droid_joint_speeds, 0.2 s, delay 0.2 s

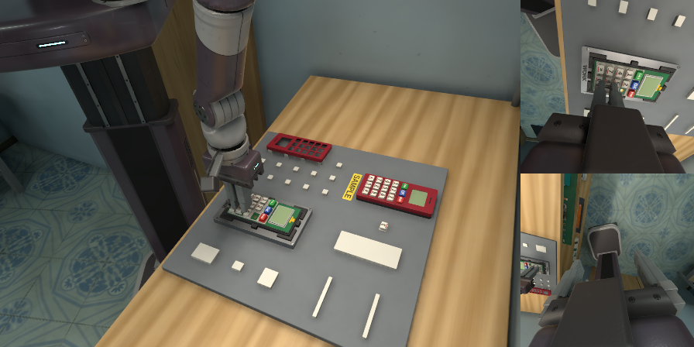R joints -22 14 33 113 0 20 22, 342 -76 287, 0 0 -100, 0 -100 0, 94. L joints 40 55 47 101 0 -22 113, 221 324 55, 0 0 -100, 46 89 0, 10. Torso joints 943. Base. Camera 716 427 572, -74 -9 -67, -1 99 -12

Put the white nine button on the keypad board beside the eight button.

[0.00, 0.00, 0.00, 0.00, 0.00, 0.00, 0.00, 0.00, 0.00, 0.02, 0.00, -0.02, 0.00, 0.00, 0.00, 0.91, 0.000, 0.000, 0.000, 0.00]
